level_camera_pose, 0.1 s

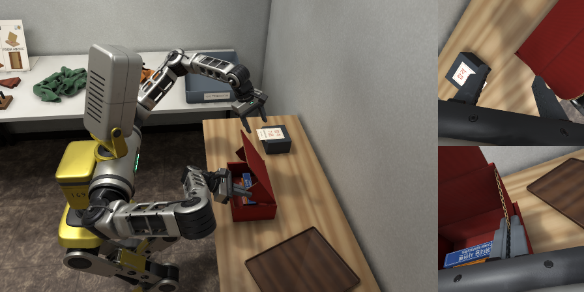R 108 849 694, 91 42 3, 1 5 -100, 2. L 146 722 916, 37 93 -6, -81 28 -52, 64. Base. Camera 993, 1 67 74, 100 -1 0
R527712423591542503501505400002 L536681479537593494419528448064 B500500500

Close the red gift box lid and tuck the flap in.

R527712423591542503501505400000 L539676467528596497408526469067
